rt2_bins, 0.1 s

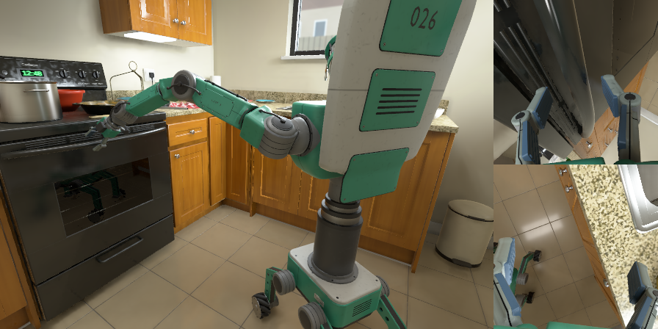R 493 -439 1035, 34 0 -94, 0 -100 0, 116. L 642 835 838, 43 67 -61, -55 -34 -77, 60. Base. Camera -601 687 1105, 86 -41 -32, -42 -90 2

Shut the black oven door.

0 128 128 128 128 128 128 0 120 117 138 128 128 128 94 128 128 128
